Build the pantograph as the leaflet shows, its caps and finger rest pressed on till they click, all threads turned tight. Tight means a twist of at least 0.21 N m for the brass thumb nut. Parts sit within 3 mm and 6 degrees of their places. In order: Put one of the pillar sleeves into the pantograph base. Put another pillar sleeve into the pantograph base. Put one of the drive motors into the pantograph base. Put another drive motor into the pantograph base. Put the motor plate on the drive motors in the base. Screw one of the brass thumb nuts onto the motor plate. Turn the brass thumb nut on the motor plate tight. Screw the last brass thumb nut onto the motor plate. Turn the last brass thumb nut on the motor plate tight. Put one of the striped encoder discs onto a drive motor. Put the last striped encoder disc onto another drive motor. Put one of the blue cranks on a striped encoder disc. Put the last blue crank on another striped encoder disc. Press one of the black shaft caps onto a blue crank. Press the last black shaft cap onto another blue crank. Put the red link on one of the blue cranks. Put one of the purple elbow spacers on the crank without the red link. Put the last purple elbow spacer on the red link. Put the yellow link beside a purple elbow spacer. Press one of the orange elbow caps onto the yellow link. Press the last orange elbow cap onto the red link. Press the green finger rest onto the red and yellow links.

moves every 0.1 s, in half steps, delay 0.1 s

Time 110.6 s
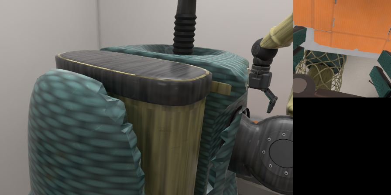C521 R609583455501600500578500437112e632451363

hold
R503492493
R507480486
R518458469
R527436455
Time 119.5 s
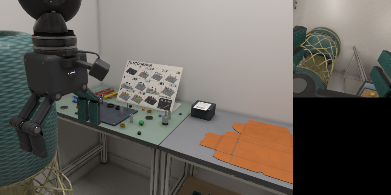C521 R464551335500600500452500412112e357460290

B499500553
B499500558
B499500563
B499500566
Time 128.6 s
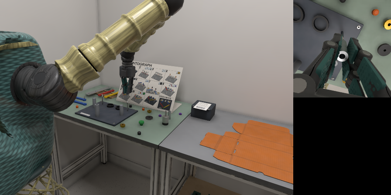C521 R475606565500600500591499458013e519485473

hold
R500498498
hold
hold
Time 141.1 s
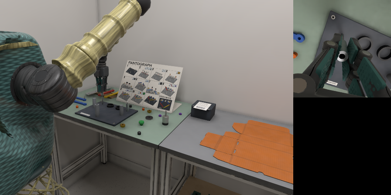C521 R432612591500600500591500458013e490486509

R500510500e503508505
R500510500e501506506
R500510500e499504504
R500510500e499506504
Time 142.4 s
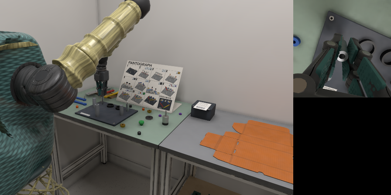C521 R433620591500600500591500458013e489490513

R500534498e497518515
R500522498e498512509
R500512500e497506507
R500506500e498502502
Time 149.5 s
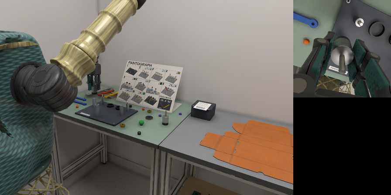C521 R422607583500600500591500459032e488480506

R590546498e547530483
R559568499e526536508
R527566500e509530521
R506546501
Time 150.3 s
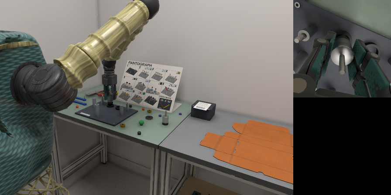C521 R447622583501600500591499458032e499490505

hold
hold
hold
R498498500
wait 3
R500500498
R500504498
R500508500
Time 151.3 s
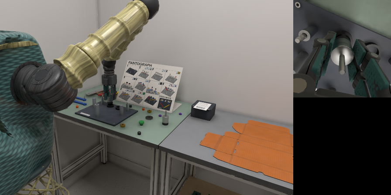C521 R446623583501600500591499458032e499489505

R500508500
R500508500
R500508500
R500510500
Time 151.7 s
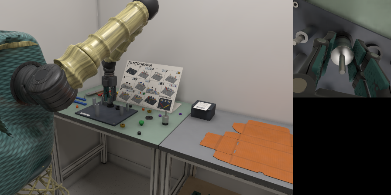C521 R446625583501600500591499459032e498490506

R500510500
R500508500
R500508500
R498506500
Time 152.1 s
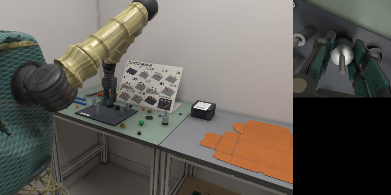C521 R446627583501600500591499458032e498491507

hold
hold
hold
R500502498500500500514
hold
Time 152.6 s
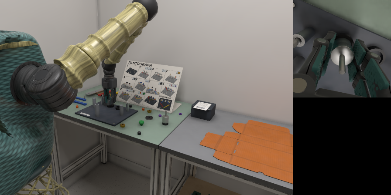C521 R446628583501600500591499458032e498492508

R500502500
hold
hold
hold
R500482500e508496490
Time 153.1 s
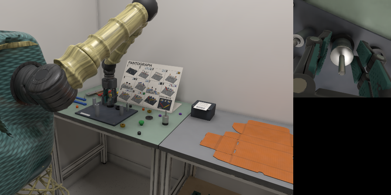C521 R446628583501600500591499458047e498492508

R500462500e510486479
R505434495e510468463
R514414489e517460447
R539416473500500500500e534464431
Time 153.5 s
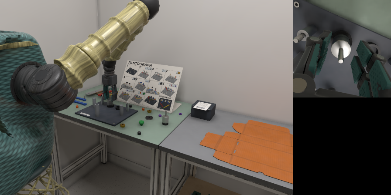C521 R447620582501600500591499458047e499488503

R566436456500500500504e549474417
R588464443e560486411
R596486435e564500410
R600500434e564508410
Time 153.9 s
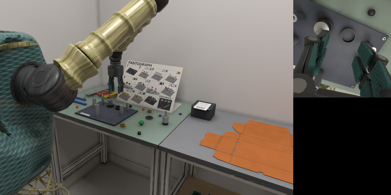C521 R460606574501600501591500458051e509482486

R601506432e561514408
R601506432e557516407
R601508432e553520406
R602508434e548522405
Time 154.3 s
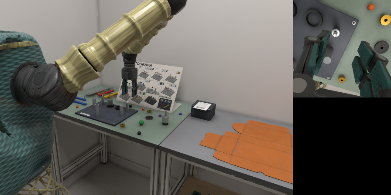C521 R482606559500600501591500458051e523485465

R601508432e546526404
R601506432e541528400
R602506434e537532401
R602510434e534538404
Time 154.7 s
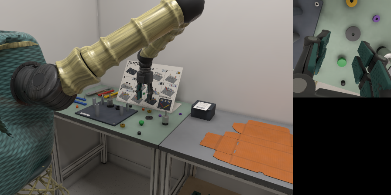C521 R504608545500600501591500458051e533491443

R600516434e529540409
R587530441e524542427
R571540453
R541542474
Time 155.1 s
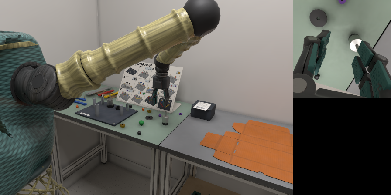C521 R525612531500600501591500458051e540501424

R514536491
R502520498
R500506500500500500500
hold
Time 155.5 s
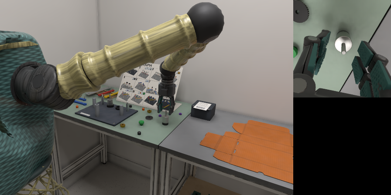C521 R530619527501600500591499458051e541504422

hold
R500508500
R502520500
R502538500e507516513
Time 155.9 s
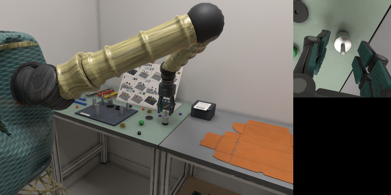C521 R531620527500600500591500458051e542504422

R500548500e508520519
R498542500e506516519
R498526500
R498510498
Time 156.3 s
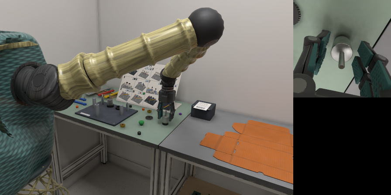C521 R531629527500600500591500458051e543508426

hold
R500500500
R500500500500500500460
R498500500500500500460
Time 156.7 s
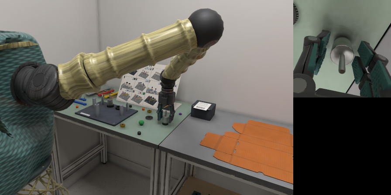C521 R531630527500600500591500458051e543508426

R498498500500500500460
R498498500500498500465
hold
hold
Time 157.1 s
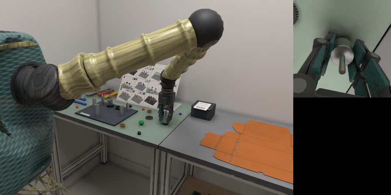C521 R531630527500600500591500459033e543508426

hold
hold
R498480500
R495458503
R473432518e487470497
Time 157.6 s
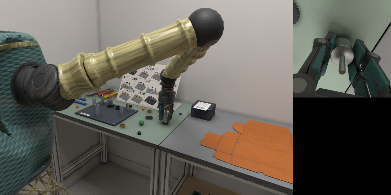C521 R531628527500600500591500459033e543508425

R446416535e481458517
R420428553e473448553
R402450565e467448581
R393468571e464454596
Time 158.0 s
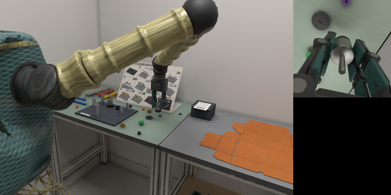C521 R518613536501600500591499459033e539499430

R391476572e461460599
R389478572e457464600
R389478572e453468599
R389478572e448472598
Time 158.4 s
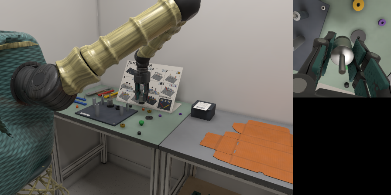C521 R497609549501600500591499459033e530489452

R391484572e444476597
R393496571e442486599
R399516568e443498601
R422550553e456516594
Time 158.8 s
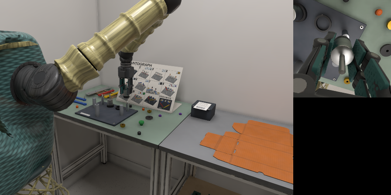C521 R471606567501600500591499459033e517483474

R448574534e471530578
R477572515e486532555
R495552505e496524530
R500526500e501512512
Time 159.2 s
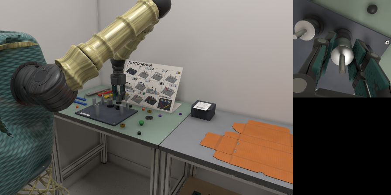C521 R461619573501600500591499459033e510488491

Re499504504
hold
hold
R502500500500502500500
R502504500
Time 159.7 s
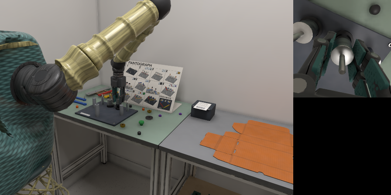C521 R461622573500600500591500459033e510490493

R500506500
R500508500
R500510500
R500510500
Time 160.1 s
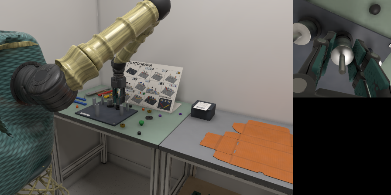C521 R461624573500600500591500458033e510490493

R500508500
R500508500
R500508498
R500510498
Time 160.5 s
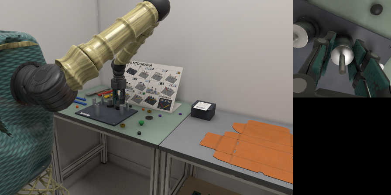C521 R462626574500600500591500458033e509491495

R498506500e503508503
hold
R500500500
hold
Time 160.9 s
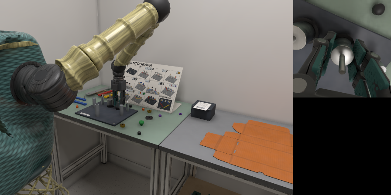C521 R461628573500600500591500458033e510492495

hold
R500500500500500500514
hold
hold
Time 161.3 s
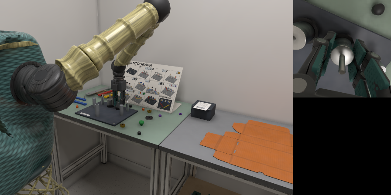C521 R461628573500600501591500458033e510492495

hold
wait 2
R498482500
R498460500
R494428508e498470474
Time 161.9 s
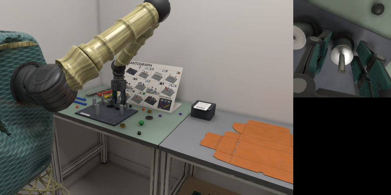C521 R462627574500600501591500458047e510492495

R486408522500502500509e492468475
R471420552500506500500e473478508
R455448580498508498500e455494547
R441480603498508498500e440512579
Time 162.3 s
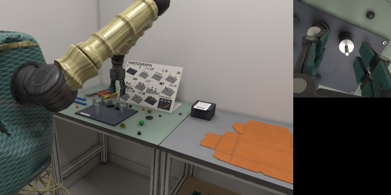C521 R460612577500600501590500457055e507485491

R435502611500508500500e434526591
R435514611502508500500e432536591
R435518613502508500500e429544592
R433520613502508500500e426548589
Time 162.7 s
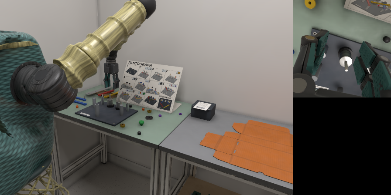C521 R446608602501600500587499451056e494490510

R435520613502508500500e424552583
R437518611502508500500e422558579
R435518613502508500500e417566576
R435522613502508500500
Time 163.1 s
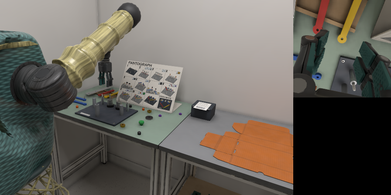C521 R432612626501600499584499446056e477502528

R437528611504508499500
R442538599504506499500
R451550583502506500500
R471552552e450574534
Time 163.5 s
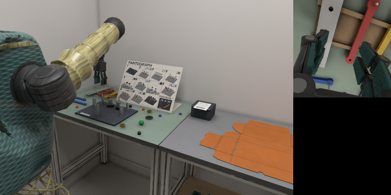C521 R418618649501600499581499441056e457519543

R489544523e486544511
R501524504
hold
hold
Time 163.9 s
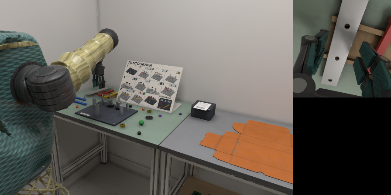C521 R414626656500600499580499440056e450531548

R500500500502500500500
R500500500
hold
hold
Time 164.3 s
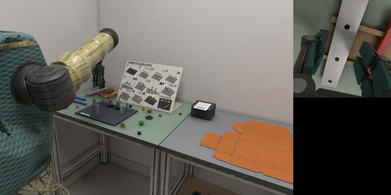C521 R414627656501600500580500440056e450530548

R498506500
R498512502
R498522502500498500500
R500528500
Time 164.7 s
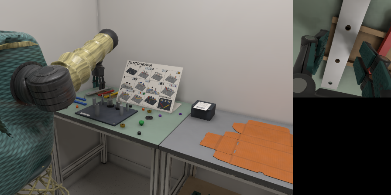C521 R414628657501600500580500440056e450531548

R500526498
R500516500
R500506500
hold
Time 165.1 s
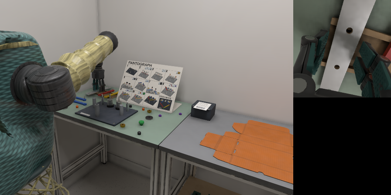C521 R414633657501600500580499440056e449534549

R502500500500500500460
R500500500500500500460
R500500500500500500460
R500500500500500500490
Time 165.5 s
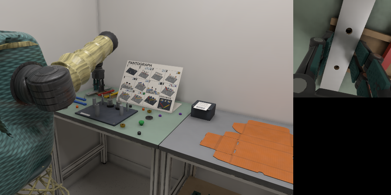C521 R414633657501600500580499440040e449534549

R500500500500500500490
R500500500500500500490
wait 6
R502500500
hold
hold
hold
R502480500
R505460493500494500500
R517438465500474500500
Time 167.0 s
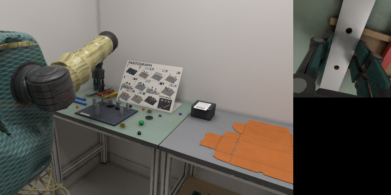C521 R414632657501600500580499441039e450533549

R532432433500454500500e581420457
R547436407500440502500e606416443
R555450389498432500500e614424431
R556460385496430501500
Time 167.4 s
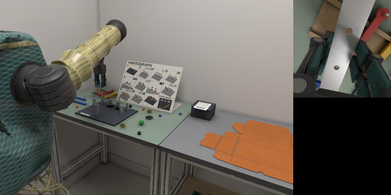C521 R421619644501600502595500468039e465517540

R557464382496430501500
R559466382496430501500e605458419
R559466382498430498500e604468415
R558468384498430498500e599474410
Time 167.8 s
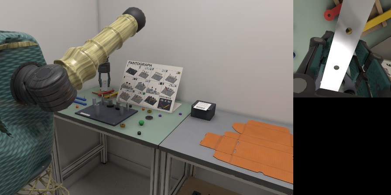C521 R433611619501600502598499520039e488504523

R557468382496428501500e595480405
R559470380496428501500e592490401
R558478384498432500500e586496401
R548500403498446498500e567508423
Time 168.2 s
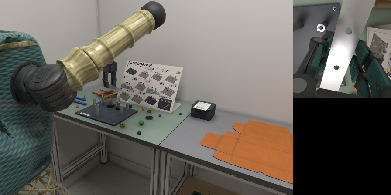C521 R446605594500600502574499567039e509499502

R535520428498462498500
R518538461496478499500
R505540487
R500524500
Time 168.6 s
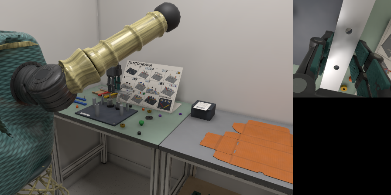C521 R454608578500600501551499586039e520501490

hold
hold
hold
R498502500
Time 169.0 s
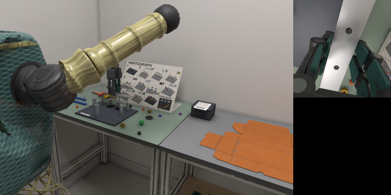C521 R454611578501600500551500586039e520502491

R498504500
R498506500
R500508500
R500508500e504510501
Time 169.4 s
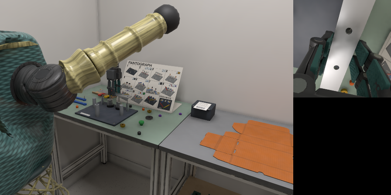C521 R454612578501600500551500586039e520503491

R500508500
R500510500
R498510500
R498508500
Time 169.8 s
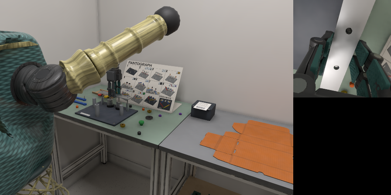C521 R454614578500600500551500586039e520505492

R500508500
R500508498
R500508498
R500508500
